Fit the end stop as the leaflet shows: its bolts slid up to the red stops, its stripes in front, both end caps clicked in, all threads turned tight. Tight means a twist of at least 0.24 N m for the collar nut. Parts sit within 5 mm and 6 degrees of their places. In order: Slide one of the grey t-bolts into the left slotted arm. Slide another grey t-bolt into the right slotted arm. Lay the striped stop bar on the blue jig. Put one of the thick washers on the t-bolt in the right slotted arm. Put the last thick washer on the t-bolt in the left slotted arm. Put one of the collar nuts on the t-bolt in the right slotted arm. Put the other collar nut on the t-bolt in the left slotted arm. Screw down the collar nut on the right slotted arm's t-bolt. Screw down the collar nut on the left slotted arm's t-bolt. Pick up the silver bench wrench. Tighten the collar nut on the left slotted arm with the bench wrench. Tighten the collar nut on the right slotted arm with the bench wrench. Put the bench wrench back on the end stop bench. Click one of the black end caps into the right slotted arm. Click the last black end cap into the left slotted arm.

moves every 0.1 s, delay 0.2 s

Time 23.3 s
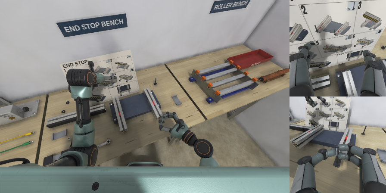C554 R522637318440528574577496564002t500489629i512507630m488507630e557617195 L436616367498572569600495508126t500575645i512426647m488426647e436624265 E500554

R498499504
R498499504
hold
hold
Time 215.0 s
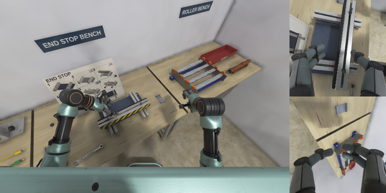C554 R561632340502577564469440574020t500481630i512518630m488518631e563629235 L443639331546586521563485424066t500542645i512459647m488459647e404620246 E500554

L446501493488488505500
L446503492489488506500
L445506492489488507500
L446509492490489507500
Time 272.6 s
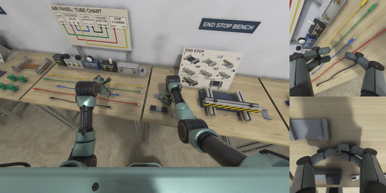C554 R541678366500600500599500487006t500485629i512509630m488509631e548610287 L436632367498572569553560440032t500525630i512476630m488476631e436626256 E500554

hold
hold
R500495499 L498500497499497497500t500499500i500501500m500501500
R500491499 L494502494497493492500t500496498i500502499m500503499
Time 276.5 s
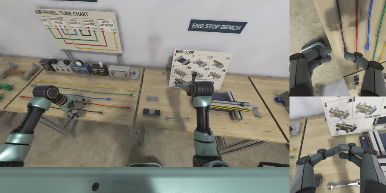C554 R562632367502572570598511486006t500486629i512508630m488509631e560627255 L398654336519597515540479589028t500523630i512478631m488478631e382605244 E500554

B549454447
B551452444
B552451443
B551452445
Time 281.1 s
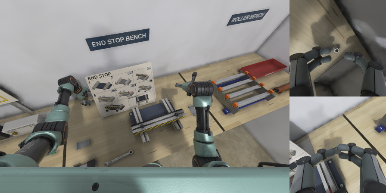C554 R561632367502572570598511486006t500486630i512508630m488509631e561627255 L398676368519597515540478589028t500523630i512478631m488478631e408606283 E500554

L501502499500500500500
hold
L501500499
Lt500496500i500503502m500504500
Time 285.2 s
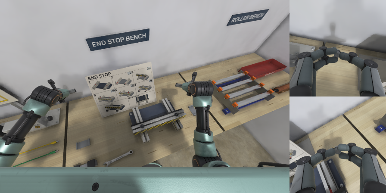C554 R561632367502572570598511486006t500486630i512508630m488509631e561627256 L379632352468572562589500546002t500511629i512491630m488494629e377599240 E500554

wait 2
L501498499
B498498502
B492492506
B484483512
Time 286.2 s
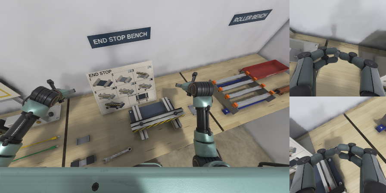C554 R562632366502572570598511486006t500486630i512508630m488509631e563627254 L379632351468572561589500546002t500511629i512491630m488494629e377598239 E500554

B456451535
B455449537
B454448538
B453447538
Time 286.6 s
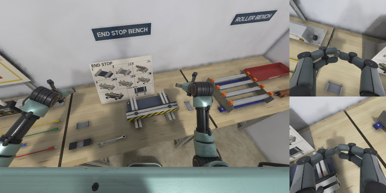C554 R561632367502572570598511486006t500486630i512508630m488509631e564627254 L379632352468572562589500546002t500511629i512491630m488494629e380599235 E500554

B453447538
B456451535
B459456532
B463460529
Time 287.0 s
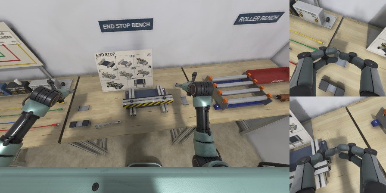C554 R561632367502572570598511486006t500486630i512508630m488509631e563627255 L379632352468572562589500546002t500511629i512491630m488494629e379599237 E500554

B468465526
B475472521
B482480515
B488488509
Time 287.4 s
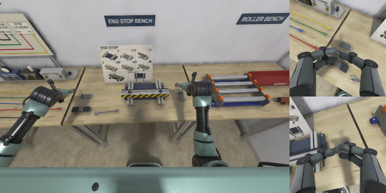C554 R561632368502572570598511486006t500486630i512508630m488509631e561627256 L378632353468572562589500546002t500511629i512491630m488494629e378599239 E500554

hold
hold
hold
hold
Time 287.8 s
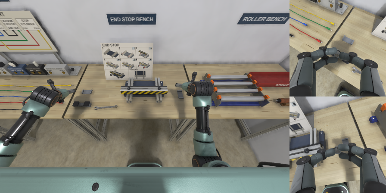C554 R561632368502572570598511486006t500486630i512508630m488509631e560627257 L378631353468572562589500546002t500511629i512491630m488494629e376599241 E500554

Rt500504497i500500501
hold
hold
hold
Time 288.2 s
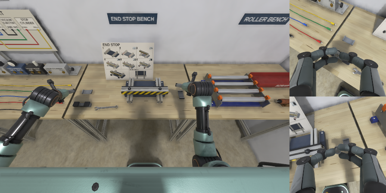C554 R561632367502572570598511486006t500486630i512509631m488509631e561627255 L379632352468572562589500546002t500511629i512491630m488494629e377599239 E500554

Rt500503499i500498499m500496498
Rt500503499i500496497m500498499
hold
R500499499500497498500t500503499m500497499 L506498499499499499500t500497500i500505498m500504498
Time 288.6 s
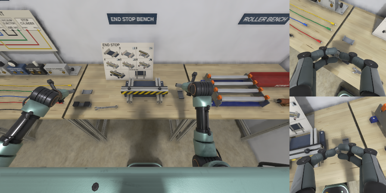C554 R561632367502572570598511486003t500488628i512508631m488507630e561627256 L379632352468572562589500546002t500511629i512491630m488494629e377599240 E500554

R499499499499493494500i500497499 L512499501498499498500
R496500501496486488500 L523500506497497495500
R493501502494478481500 L535501510495495493500
R491501503493471475500 L547501513493493490500
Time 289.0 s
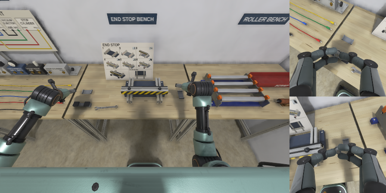C554 R560632367502573568600502496002t500488629i512508631m488507630e560626257 L383632354469575559588498548002t500511629i512491631m488494630e383605243 E500554

R490501503493466472500 L555501515491492489500
R489501503492463471500t500504498i500497498 L557501515491491489500
R489500503492461471500i500496498 L558501515491491489500
R489500503492461473500 L557501514490490490500
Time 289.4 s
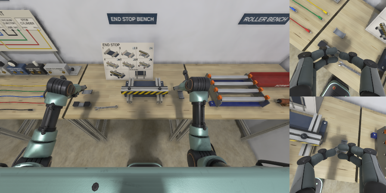C554 R555633368501580561585467541002t500488629i512508631m488507630e554624263 L404633359476585547581491558002t500511630i512491631m488494630e411620261 E500554

R488500502492461474500t500505498m500496499 L556501514490490490500
R488500502492460475500 L556501515490490490500
R487500503492459476500 L556502515490490490500
R488501503492458477500 L556502515490490491500
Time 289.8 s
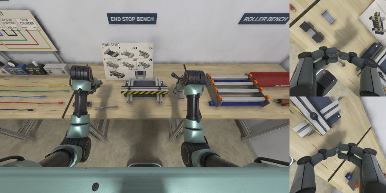C554 R550633370501586551533451581002t500488629i512508631m488507631e548621270 L427635365483594531571489570002t500511630i512491631m488494630e437618277 E500554

R488501503492457478500 L556502515490490492500
R488500503492456479500 L557502515489490492500
R488500503492457481500 L555502515489490492500
R487500503492456482500 L552503514490490492500
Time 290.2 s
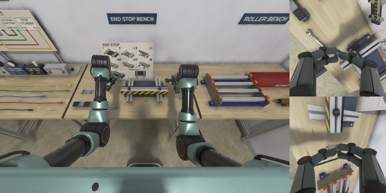C554 R545634371501591541466461586002t500488629i512508631m488507631e544617276 L450636371491599515558493581002t500511630i512491631m488494630e452608289 E500554

R487500503492455483500 L547504512490490493500
R487500503493455485500 L533508508493493495500
R488501503493455486500 L515511503i500506496
R487501503492454487500 L504510499500500499500
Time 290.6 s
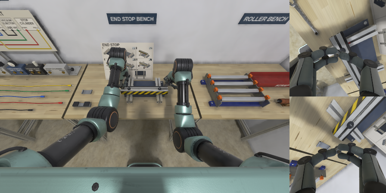C554 R540635373500595531415484550002t500488629i512508631m488507631e541613282 L470638376499600500547500588002t500511630i512491631m488494630e458596298 E500554

R487500503492453488500
R487500503493454490500
R488500503493454491500 L500499499
R488501503493452492500
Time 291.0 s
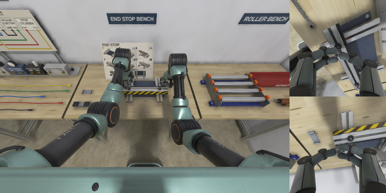C554 R535636374500598520401502488002t500488629i512508631m488507631e540607288 L471641377500600500547500588002t500511630i512491631m488494630e459596299 E500554

R488501503493453493500
R488501503493453495500
R488500503493453497500
R489501502493455498500
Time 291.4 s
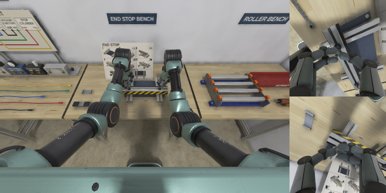C554 R530637376500600509431507428002t500488629i512508631m488507631e538601294 L471641377500600500547500588002t500511630i512491631m488494630e459595298 E500554

R491503501494460498500
R494507501496473499500
R496511500 Lm500502499
R499509499500498500500t500503498
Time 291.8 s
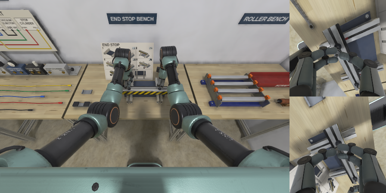C554 R526639377500600500479500402002t500488629i512508631m488507631e538595299 L471641377500600500547500588002t500511630i512491631m488494630e459596298 E500554

Ri500497498m500497498
R500499498501500500500
hold
hold
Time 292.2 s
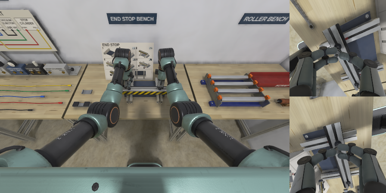C554 R526641377500600500481500402002t500488629i512508631m488507631e538595299 L471641377500600500547500588002t500511630i512491631m488494630e459596298 E500554

R500499499
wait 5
L499499498
hold
hold
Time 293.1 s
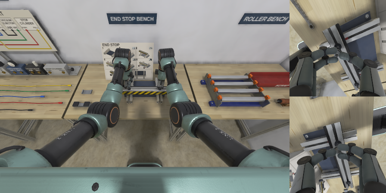C554 R526641377500600500481500402002t500488629i512508631m488507631e538596298 L471641377500600500547500588002t500511630i512491631m488494630e459596298 E500554

hold
R500501498 L500500498
R500503498 L500502498
R499505498 L500504499
R499504499 L500504499
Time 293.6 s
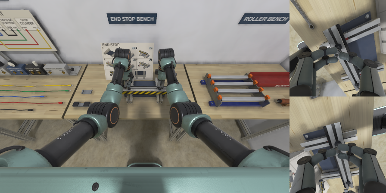C554 R526642377500600500481500402002t500488629i512508631m488507631e538596298 L471642376500600500547500588002t500511630i512491631m488494630e459596298 E500554

R499505498 L499504499
R500504498 L499505499
R500504498 L500504498
R500503499 L500503498
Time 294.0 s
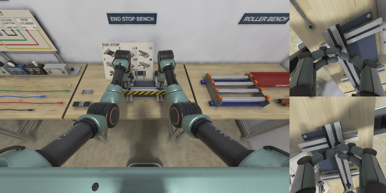C554 R525645377500600500481500402002t500488629i512508631m488507631e538596298 L470644377500600500547500588002t500511630i512491631m488494630e458596298 E500554

R500502499 L500502499
R501501499 L500501499
R501501499 L500500499
R500501498 L500501498
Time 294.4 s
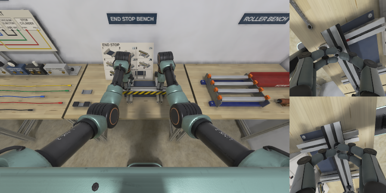C554 R525646377500600500481500402002t500488629i512508631m488507631e538596298 L471646377500600500547500588002t500511630i512491631m488494630e458596298 E500554

R500501498 L500502498
R500498499 L500499498
hold
hold
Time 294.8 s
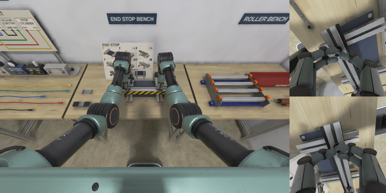C554 R525646377500600500481500402002t500488629i512508631m488507631e538596298 L471646377500600500547500588002t500511629i512491630m488494630e458597298 E500554

hold
hold
hold
R500499498 L500495499
L500492499
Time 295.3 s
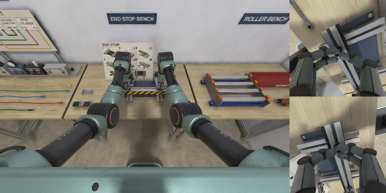C554 R526646377500600500481500402002t500488629i512508631m488507631e538596298 L471646377500600500547500588002t500511629i512491630m488494630e458597298 E500554

L500490499
L500491498
L500493498
hold
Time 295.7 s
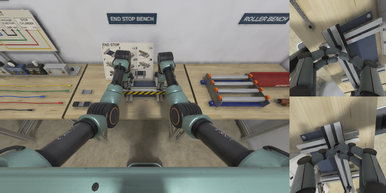C554 R525646377500600500481500402002t500488629i512508631m488507631e538596298 L471642376500600500547500588002t500511629i512491630m488494630e459596298 E500554

hold
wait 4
L500500499
L500502499
L500503499
